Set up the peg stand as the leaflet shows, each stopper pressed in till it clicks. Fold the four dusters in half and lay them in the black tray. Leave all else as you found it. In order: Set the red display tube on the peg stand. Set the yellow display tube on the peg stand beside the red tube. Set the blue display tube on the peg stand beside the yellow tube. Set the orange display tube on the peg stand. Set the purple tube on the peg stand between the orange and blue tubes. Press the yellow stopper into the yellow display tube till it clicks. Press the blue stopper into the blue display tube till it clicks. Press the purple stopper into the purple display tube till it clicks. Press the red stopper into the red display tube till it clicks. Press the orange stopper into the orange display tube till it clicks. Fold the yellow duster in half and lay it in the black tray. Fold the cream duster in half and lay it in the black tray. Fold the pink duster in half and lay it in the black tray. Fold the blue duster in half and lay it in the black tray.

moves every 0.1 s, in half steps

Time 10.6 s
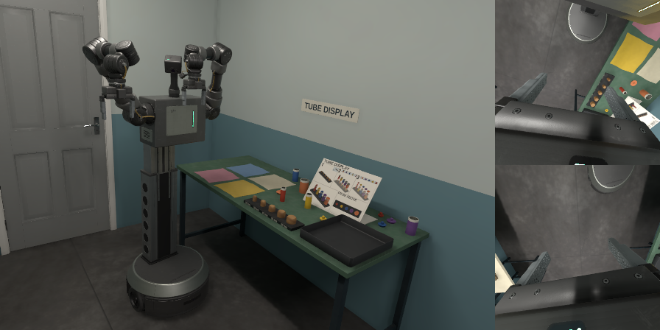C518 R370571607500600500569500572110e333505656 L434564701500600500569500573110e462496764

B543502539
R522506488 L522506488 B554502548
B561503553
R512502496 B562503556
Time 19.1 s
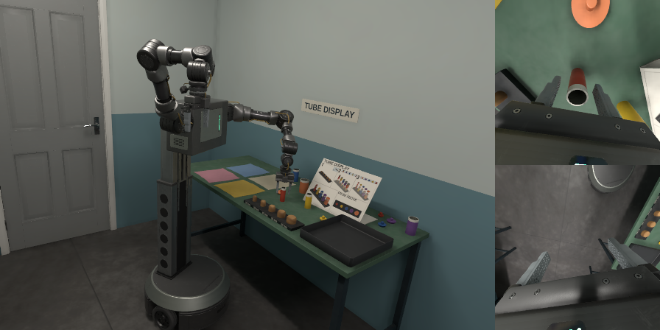C518 R457571581500600500545500589110e404504618 L569698749500600500600500493062e565590797

hold
L500500500
hold
hold
L500500500500500500496
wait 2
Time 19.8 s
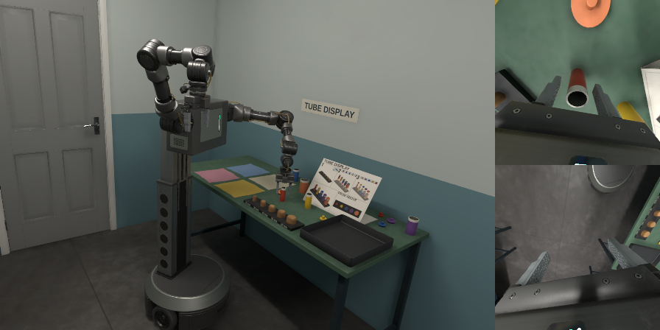C518 R457571581500600500545500589110e404504618 L569699749500600500600500493058e565591797

hold
L500500500500500500496
hold
L500500500500500500496
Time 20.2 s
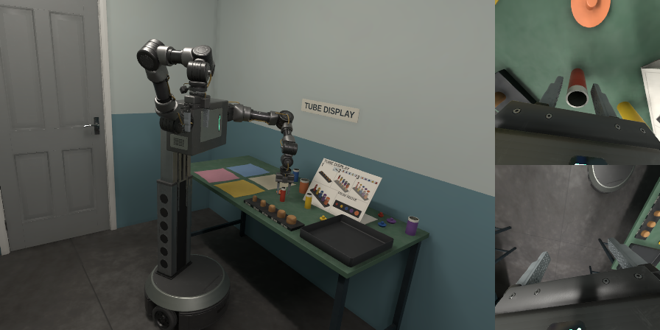C518 R457571581500600500545500589110e404504618 L569699749500600500600500493050e565591797

hold
L500500500500500500496
hold
L500500500500500500496
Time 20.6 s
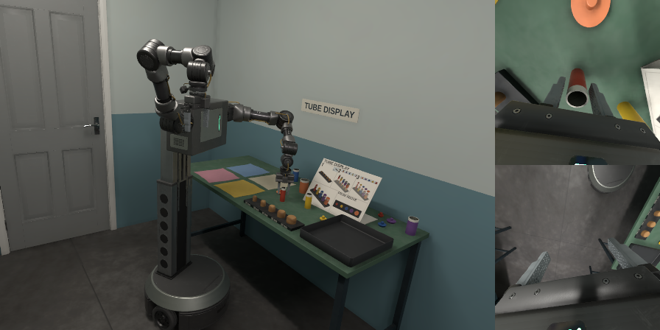C518 R457571581500600500545500589110e404504618 L569699749500600500600500493046e565591797

hold
L500498500500500500496
hold
L500498500500500500496
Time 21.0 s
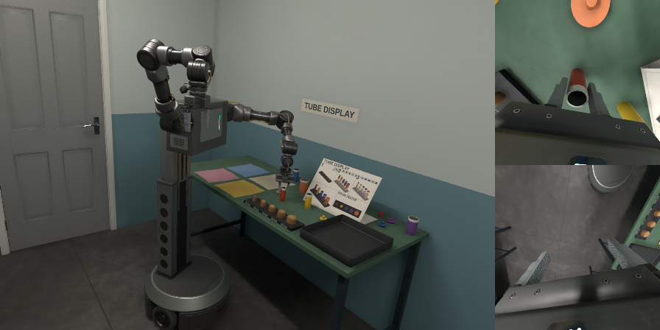C518 R457571581500600500545500589110e404504618 L569698749500600500600500493034e565591797

hold
L500500500500500500496
hold
L500500500500500500496
hold
L498500499500500500496
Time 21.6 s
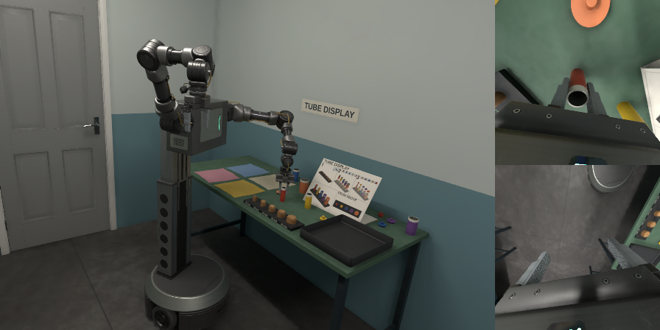C518 R457571581500600500545500589110e404504618 L569698749500600500600500493031e565591797

hold
L499500502500500500505
hold
hold
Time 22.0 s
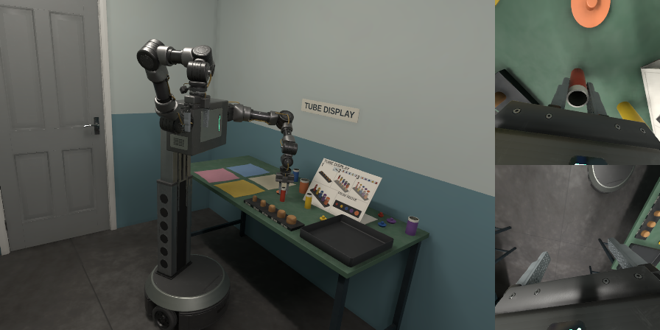C518 R457571581500600500545500589110e404504618 L569698749500600500600500493031e565591797

L500488500
L500472500
L501450498
L498438499
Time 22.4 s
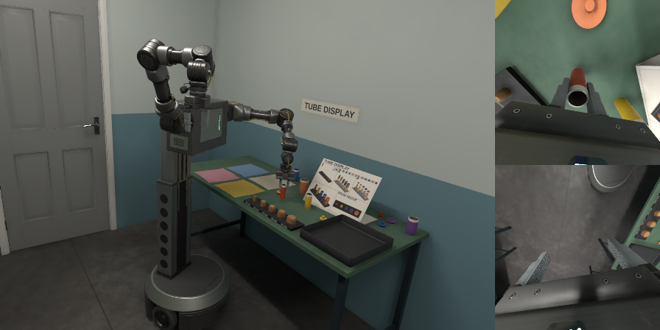C518 R457571581500600500545500589110e404504618 L569692749500600500600500493031e565588798

L493430497
L486430497500500500500
L474440489
L461454484500502500500
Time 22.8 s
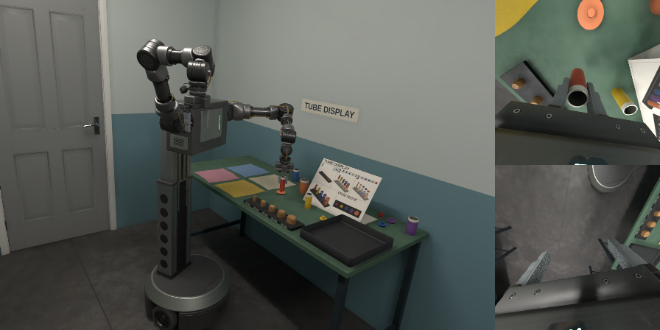C518 R457571582500600500545500589110e404504618 L566679748500600500600500493031e565580801

L443474475500504500500
L432488470500504500500e504490465
L423496466500504500500
L419498465502506501500
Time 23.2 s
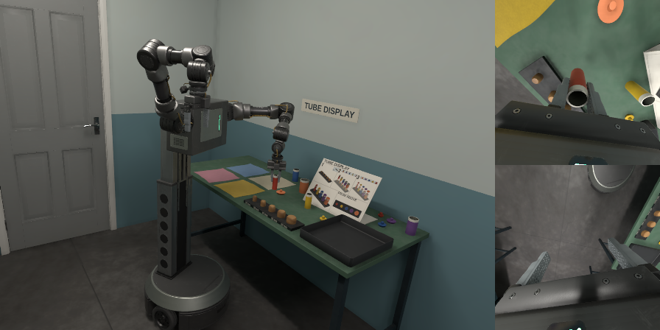C518 R457571581500600500545500589110e404504618 L555677743501600500600499491031e566577794

L419500465
L421502466500504500500
L421502466499504502500
L419500465499506502500
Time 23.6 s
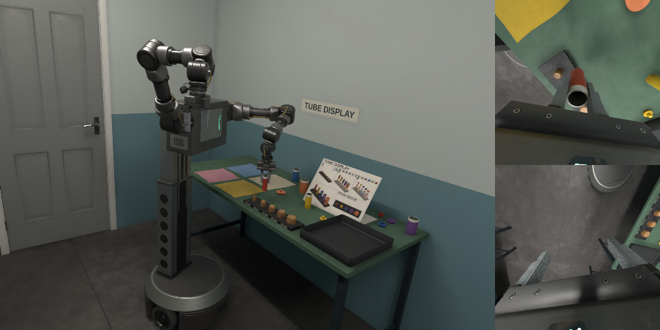C518 R457571581500600500545500589110e404504618 L537677735500600500599500487031e566579782

L424502469e491502421
L433506473500504500500e489508426
L456518480e492520447
L476530490e498530473
